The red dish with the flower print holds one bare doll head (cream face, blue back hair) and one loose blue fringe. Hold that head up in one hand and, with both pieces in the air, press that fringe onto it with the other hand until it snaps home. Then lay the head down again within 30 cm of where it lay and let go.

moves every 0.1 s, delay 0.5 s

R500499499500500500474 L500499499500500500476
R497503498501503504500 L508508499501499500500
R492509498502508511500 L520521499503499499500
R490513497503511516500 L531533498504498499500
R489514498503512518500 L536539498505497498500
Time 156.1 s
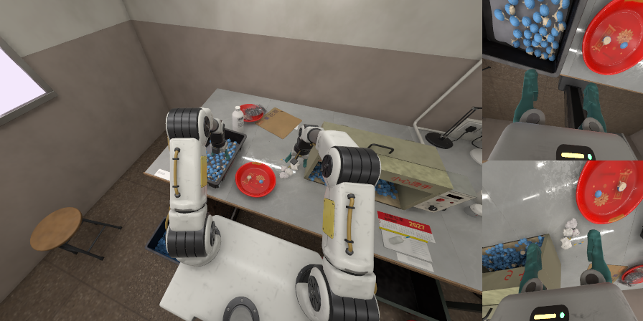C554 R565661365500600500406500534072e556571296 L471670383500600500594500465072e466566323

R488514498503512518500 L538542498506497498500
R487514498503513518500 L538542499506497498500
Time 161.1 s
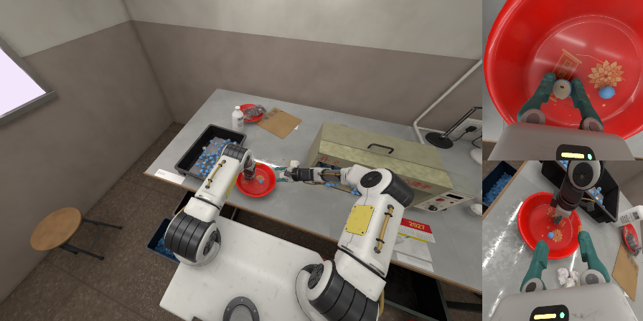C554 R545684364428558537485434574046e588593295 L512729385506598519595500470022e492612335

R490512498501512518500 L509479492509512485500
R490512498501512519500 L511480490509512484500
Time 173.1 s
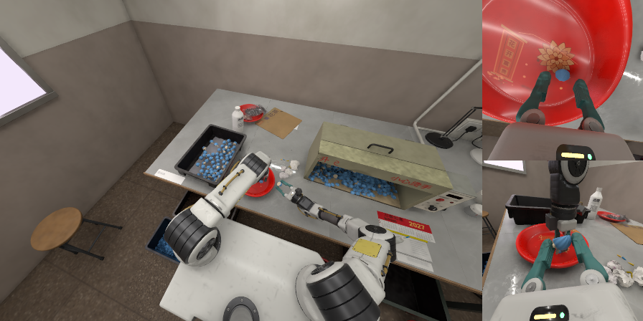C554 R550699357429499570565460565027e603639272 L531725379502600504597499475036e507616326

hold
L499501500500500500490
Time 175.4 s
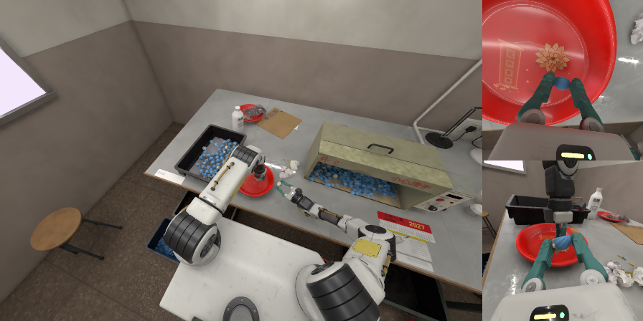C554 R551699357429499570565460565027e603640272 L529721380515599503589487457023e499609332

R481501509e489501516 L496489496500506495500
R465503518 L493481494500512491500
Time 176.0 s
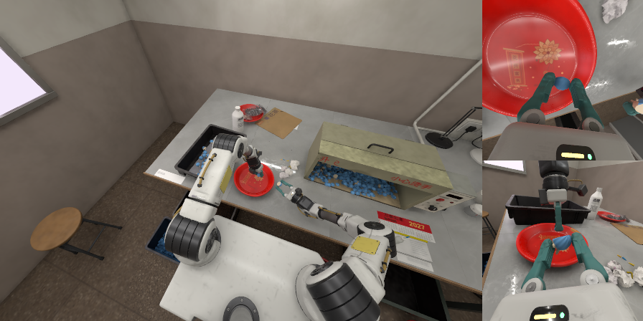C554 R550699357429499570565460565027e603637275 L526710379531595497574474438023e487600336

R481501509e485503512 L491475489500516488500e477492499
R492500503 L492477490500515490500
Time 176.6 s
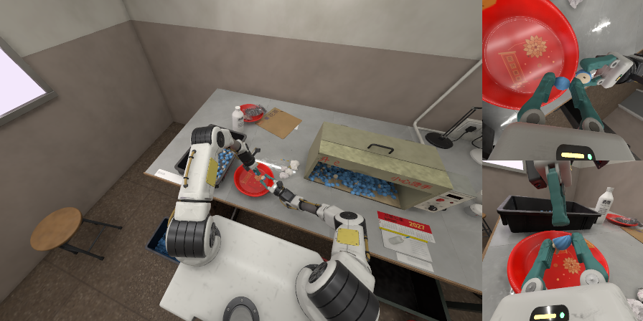C554 R528701369428499570564460565027e590644285 L522697375548587486546462420023e470592337

hold
hold
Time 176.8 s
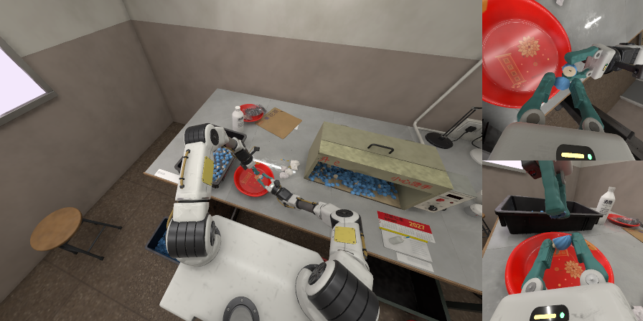C554 R526701370429499570565460565027e589644286 L520693373552584483537460416023e467590337

R500498498 L501499498
R501498498
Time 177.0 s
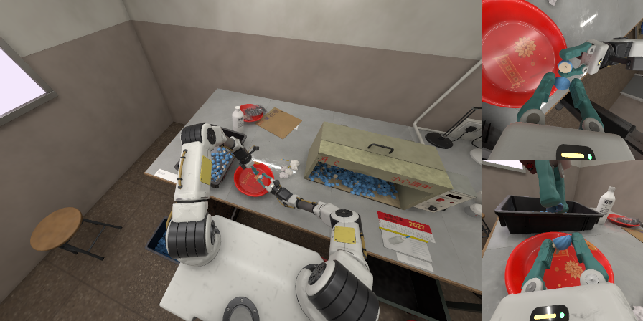C554 R526701370429499570565460565027e588644287 L519691372554582480531458415023e465590337

L502499499
hold
L500499499
hold
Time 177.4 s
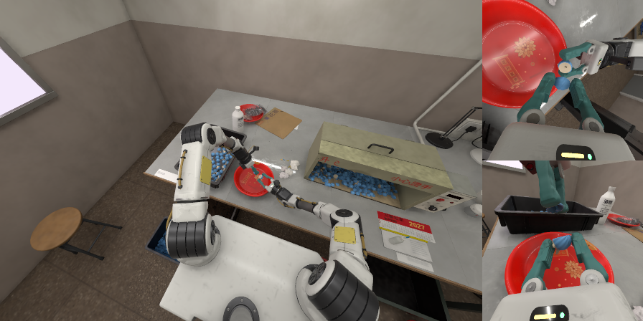C554 R526701370429499570565460565027e588644286 L519691372554582480531458415023e465590337

L501500498499500502500
L506505496495501506500
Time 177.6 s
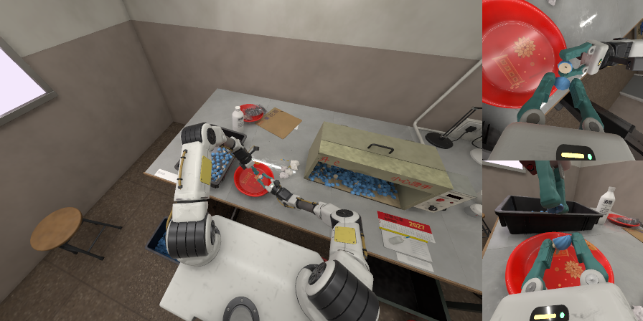C554 R526701370429499570565460565027e589644286 L519691372554582480531458415023e465590337

L510510494492501510500
L512512493490500512500
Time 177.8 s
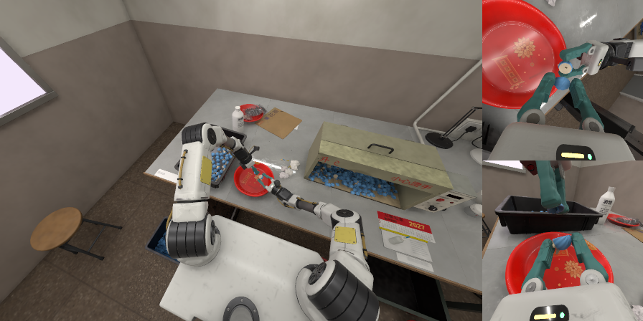C554 R527701370429499570565460565027e589644286 L520691372554582480531458415023e465590337

L511511494491500512500
L509510495494500508500
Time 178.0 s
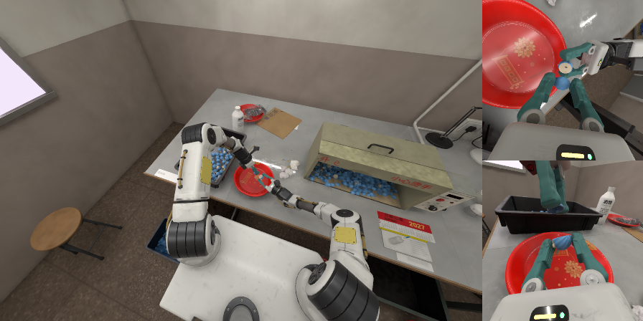C554 R527701370429499570565460565027e589644286 L520691372554582480532458415023e465590337

L507507496
L504504497
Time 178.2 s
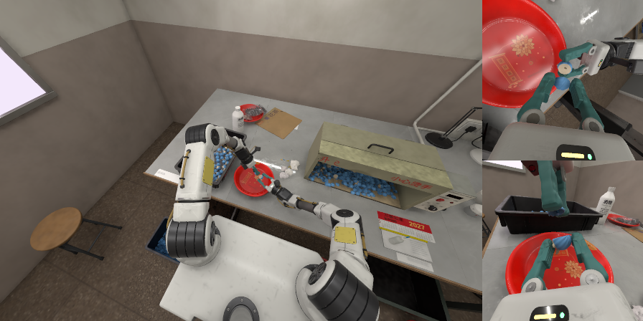C554 R527701370429499570565460565027e589644286 L521692372550583476533456416023e468590337

L502502499
L501500500
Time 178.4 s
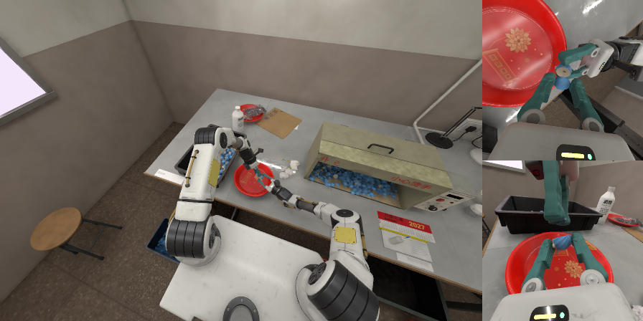C554 R526701370429499570565460565027e589644286 L523694371545585471536454419023e474593337

L501499501
L501499501
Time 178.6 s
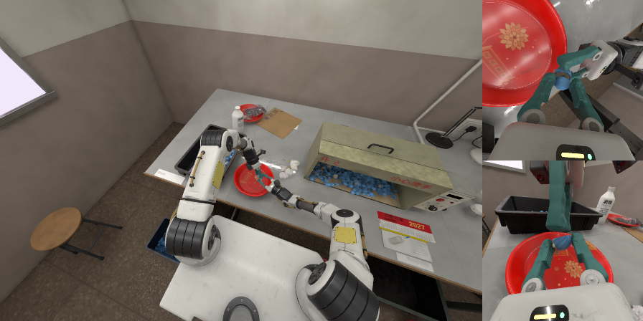C554 R526701370429499570565460565027e588644286 L525697369539586467539452421023e478596337

L501499501501499499500
L501499500503497497500
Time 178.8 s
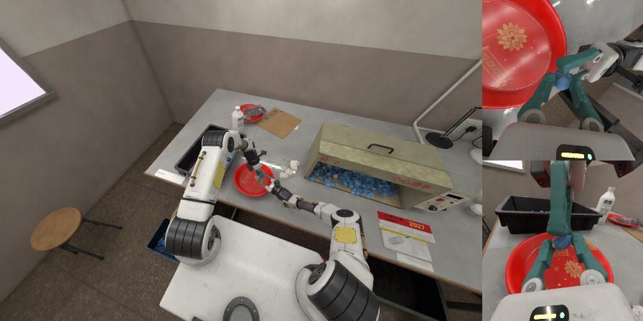C554 R526701370429499570565460565027e589644286 L526698369539586467539452421023e479597337

R499499499 L500499499505494494500
L500500498506493493500
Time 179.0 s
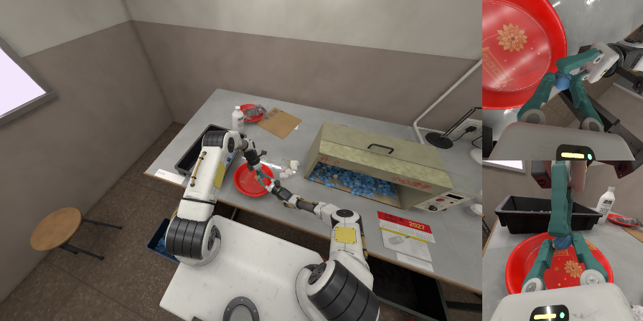C554 R527701370429499570565460565027e589644286 L526698369539586467539452421023e479597337

L500500498506493493500
L501501498504495495496
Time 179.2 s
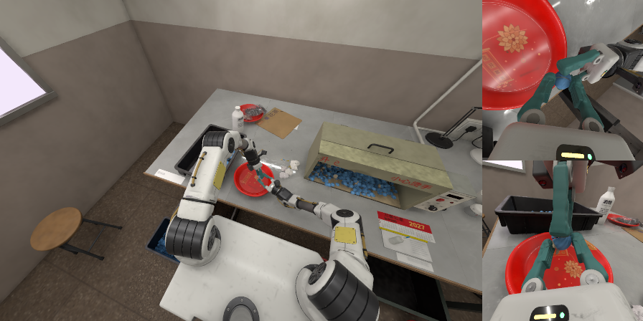C554 R527701370429499570565460565027e589644286 L526698370539586467539452421021e480598337

L501502497502498498508
L502503497
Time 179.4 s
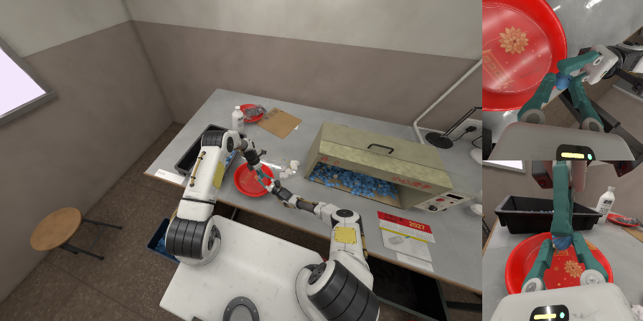C554 R527701370429499570565460565026e589644286 L526698370542586470540453421020e479597338

L504504497
R499497500501500500500 L505505497
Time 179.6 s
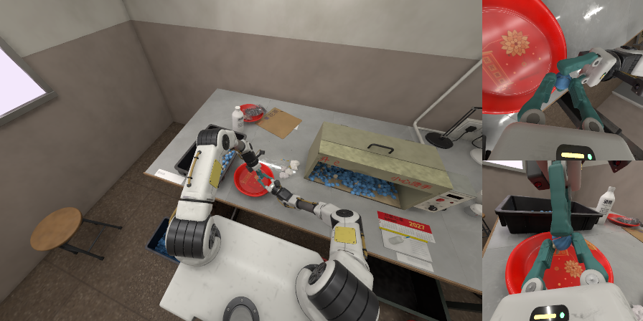C554 R527701370429499570565460565026e589644286 L527698370547585476542454421020e476595338

L505506497
L505506497
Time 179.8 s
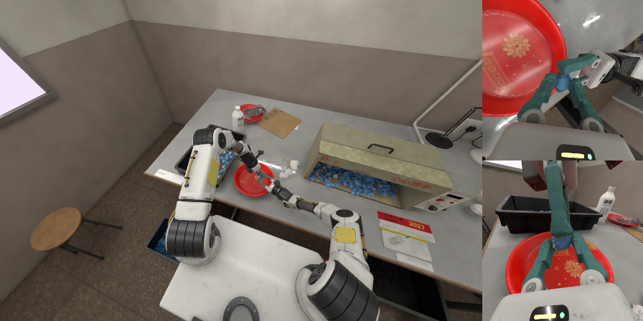C554 R527701370429499570564460565026e589644286 L527698370551584479543455422020e473595338

L506507496
hold
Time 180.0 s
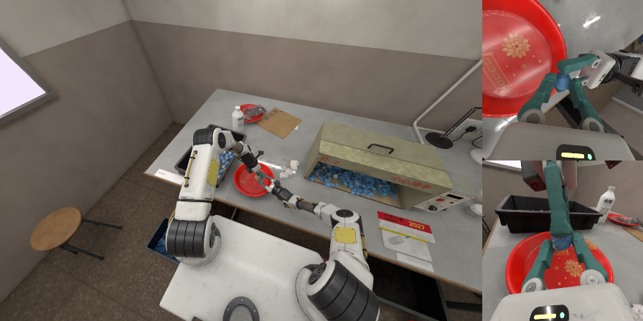C554 R527702370429499570564460565026e589644286 L527698370550584479543455422020e473595338

hold
hold
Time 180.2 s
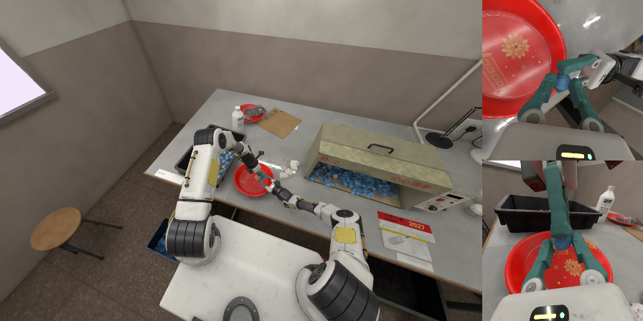C554 R527702370429499570565460565026e589644286 L527699370550584479543455422020e473595338

L503504497
hold
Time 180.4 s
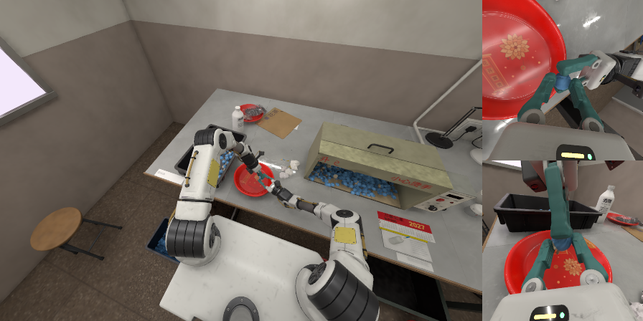C554 R527702370429500570565460565026e589644286 L528699370550584479543455422021e473595338

hold
L500501498
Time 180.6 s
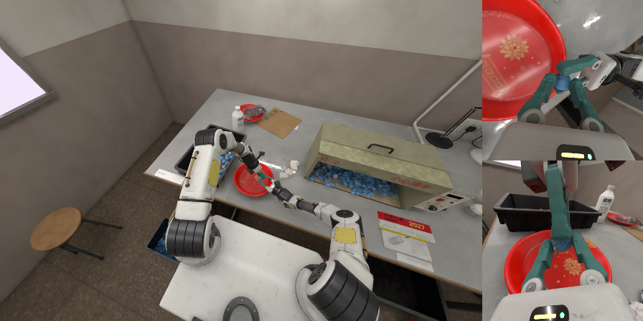C554 R528702370429500571565459565026e589644286 L528700369550584479543455422021e474596338

L497498498
L495496499
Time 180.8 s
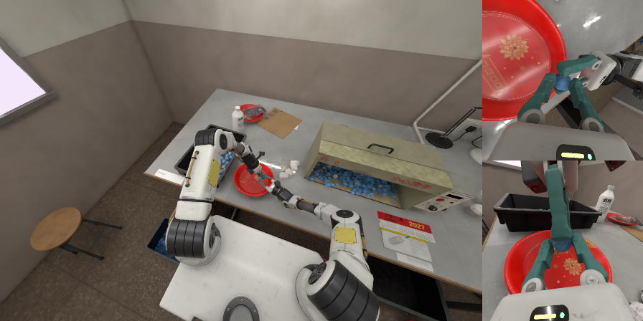C554 R527702370429500571565459565026e589644286 L528700369550584479543455422021e474596338

L495495499
L496496499
hold
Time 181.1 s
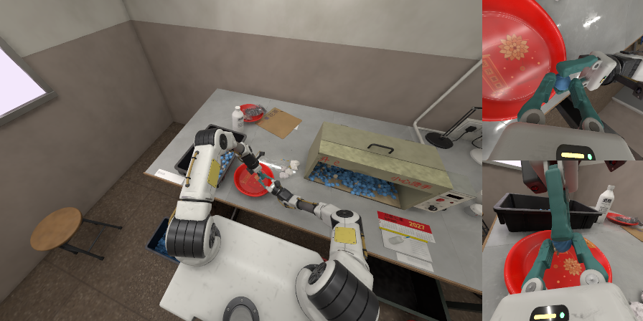C554 R527702370429500571565459565026e589644286 L528700369550584479543455422021e474596338

L499499499500500500500
hold
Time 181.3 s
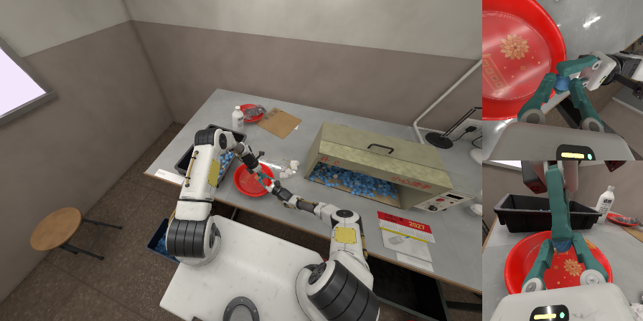C554 R527702370429499570565459565026e589644286 L528699370550584479543455422021e473595338

hold
hold
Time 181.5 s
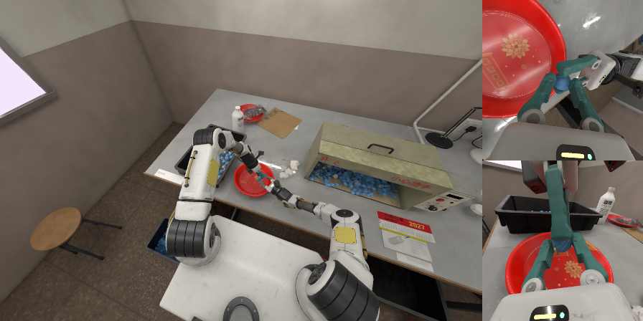C554 R526701370429499570564459565026e589644286 L527698370550584479543455422021e473595338

hold
L500499499500500500520
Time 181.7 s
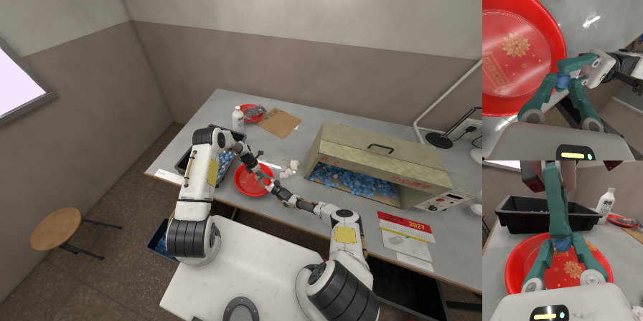C554 R526701370429499570564460565026e589644286 L526698370550584479543455422018e472594338

hold
hold
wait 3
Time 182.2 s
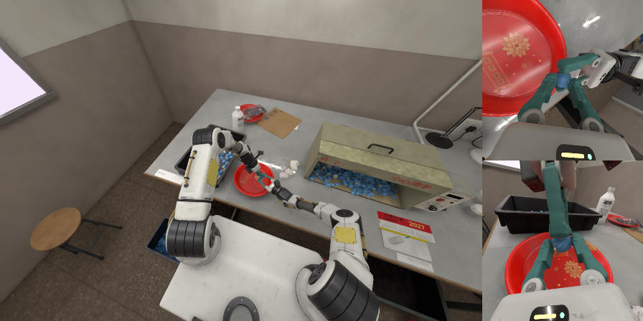C554 R526701370429499570564460565026e589644286 L526698370550584479543455422018e472594338

L495492501500500500504
L487479504
